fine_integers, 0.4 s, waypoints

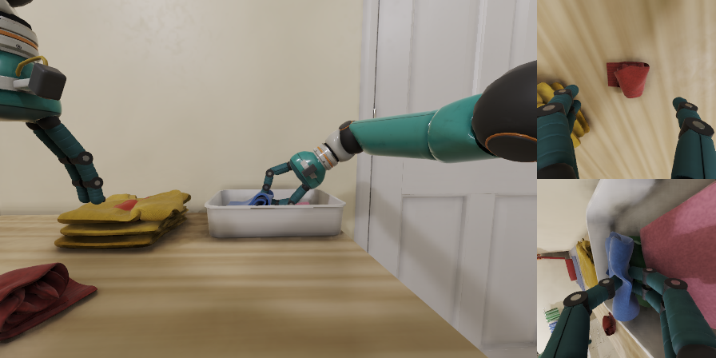R 729 1 850, 13 79 -59, -4 -59 -80, 5, tips 0 -12 144, 12 10 145, -12 10 145. L 423 266 900, 1 0 -100, -93 36 -1, 126, tips 0 75 145, 12 -73 147, -12 -73 147. Base. Head 0 6. Camera 185 0 950, 99 0 -10, 0 -100 0
72885,145,85015,-22066,1144,-1266,525,0,-1238,14447,1151,1006,14481,-1152,989,14537,42307,26629,89968,-17725,25905,-98,12610,0,7457,14529,1152,-7318,14672,-1152,-7321,14656,0,0,0,15,1012

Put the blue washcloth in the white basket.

72879,-192,85468,-22065,1141,-1272,3212,0,-2488,14537,1151,2374,14664,-1152,2326,14654,42258,26629,90001,-17750,25891,-122,12610,0,7446,14535,1152,-7307,14680,-1152,-7287,14666,-23,0,6,11,1012
